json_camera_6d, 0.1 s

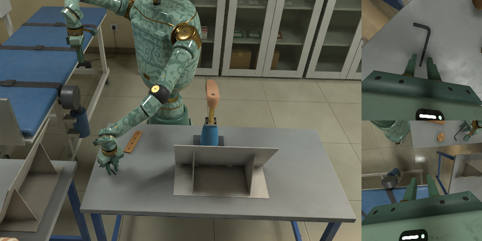R -464 -288 1502, -1 79 61, 12 61 -79, 26. L -319 235 1517, -2 78 62, 75 -40 53, 27. Base. Camera 1868, 1 -78 -62
{"right": {"position": [-0.464, -0.288, 1.502], "rotation": [0.993, -0.067, 0.100, 0.120, 0.606, -0.787], "gripper": 0.026}, "left": {"position": [-0.319, 0.235, 1.517], "rotation": [-0.660, -0.478, 0.580, 0.751, -0.398, 0.526], "gripper": 0.027}, "base": [0.000, 0.000, 0.000]}

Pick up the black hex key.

{"right": {"position": [-0.464, -0.288, 1.502], "rotation": [0.993, -0.067, 0.100, 0.120, 0.606, -0.787], "gripper": 0.026}, "left": {"position": [-0.319, 0.235, 1.517], "rotation": [-0.660, -0.478, 0.580, 0.751, -0.398, 0.526], "gripper": 0.001}, "base": [0.000, 0.000, 0.000]}
